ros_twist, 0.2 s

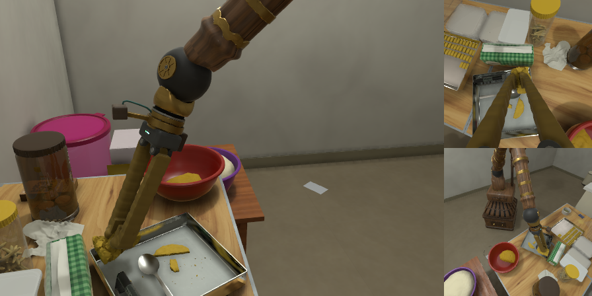R 904 566 83, 16 45 -88, 94 -33 0, 9. Camera 426 906 539, 52 -73 -44, -81 -58 1

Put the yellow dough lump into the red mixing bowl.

twist: {linear: {x: 0.016, y: -0.055, z: 0.113}, angular: {x: 0.00, y: 0.00, z: 0.00}}
gripper: {position: 0.009}
